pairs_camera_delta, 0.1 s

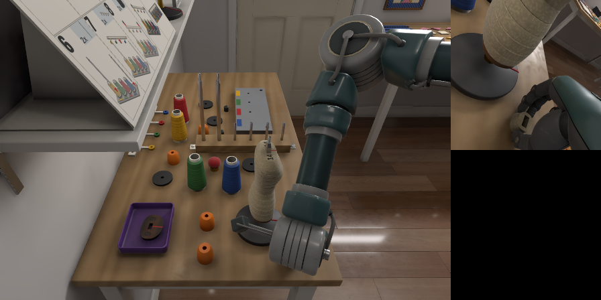R 149 228 628, 6 78 63, 43 -59 69, 26, tips 15 26 124, 24 67 125, 6 67 125, -10 40 62, -21 39 56. Base. Camera 591, -1 -77 -63

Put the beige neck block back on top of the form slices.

position x=+0 y=+0 z=+0 grip=-15 thumb thumb_x=+0 thumb_y=+6 thumb_z=-1 index index_x=+0 index_y=-2 index_z=-1 middle middle_x=+0 middle_y=-3 middle_z=-1 ring ring_x=+0 ring_y=+1 ring_z=-4 little little_x=+1 little_y=+1 little_z=-2 | base forward=+0 left=+0 turn_left=+0.0
